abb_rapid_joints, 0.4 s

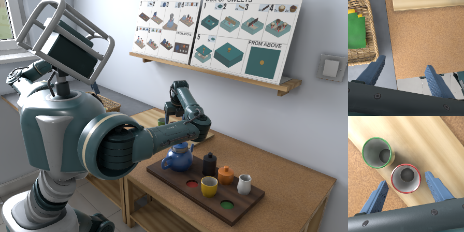R joints 83 8 -75 67 -101 82 -4, 566 43 77, 15 27 -95, 88 -48 0, 72. L joints 130 87 -96 121 -74 103 17, 346 368 224, 24 -9 -97, -34 -94 1, 77. Torso joints 267. Base. Camera -306 -769 631, 67 63 -40, 69 -73 1
T_ROB_R: MoveAbsJ [82.7,7.7,-75.0,66.9,-100.9,81.9,-3.9], vmax, fine, tool0;
T_ROB_R: g_MoveTo 72.2;
T_ROB_L: MoveAbsJ [129.5,87.4,-96.1,121.3,-74.2,102.6,17.5], vmax, fine, tool0;
T_ROB_L: g_MoveTo 77.2;
Set_torso [267.3];
Set_base [0.0,0.0,0.0];

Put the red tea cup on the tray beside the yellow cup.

T_ROB_R: MoveAbsJ [81.9,7.1,-75.5,65.8,-101.4,80.9,-4.4], vmax, fine, tool0;
Set_base [0.0,-0.1,0.0];
